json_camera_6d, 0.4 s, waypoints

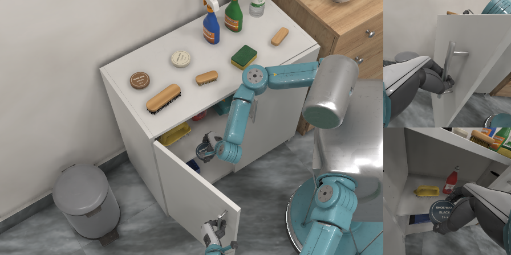R 56 91 1822, -33 49 81, 1 -85 52, 72, tips 15 4 125, 21 90 126, 4 92 126. L 111 347 1670, 55 -20 81, 75 54 -38, 0, tips 14 -46 122, 21 -48 125, 4 -47 123. Camera 2255, -4 -52 -85
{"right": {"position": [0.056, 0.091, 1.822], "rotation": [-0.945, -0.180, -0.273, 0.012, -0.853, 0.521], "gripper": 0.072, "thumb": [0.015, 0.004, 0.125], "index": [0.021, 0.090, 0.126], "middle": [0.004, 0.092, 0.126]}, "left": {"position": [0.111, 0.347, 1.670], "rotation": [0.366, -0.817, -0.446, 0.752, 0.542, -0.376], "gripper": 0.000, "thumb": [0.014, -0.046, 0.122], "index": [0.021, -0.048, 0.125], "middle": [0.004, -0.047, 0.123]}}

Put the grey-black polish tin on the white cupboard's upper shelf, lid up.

{"right": {"position": [0.042, 0.117, 1.883], "rotation": [-0.928, -0.284, -0.240, 0.126, -0.848, 0.515], "gripper": 0.057, "thumb": [0.014, 0.015, 0.125], "index": [0.020, 0.083, 0.126], "middle": [0.004, 0.088, 0.125]}, "left": {"position": [0.112, 0.347, 1.669], "rotation": [0.368, -0.816, -0.447, 0.753, 0.543, -0.371], "gripper": 0.000, "thumb": [0.026, -0.080, 0.101], "index": [0.017, -0.017, 0.104], "middle": [0.005, -0.039, 0.117]}}
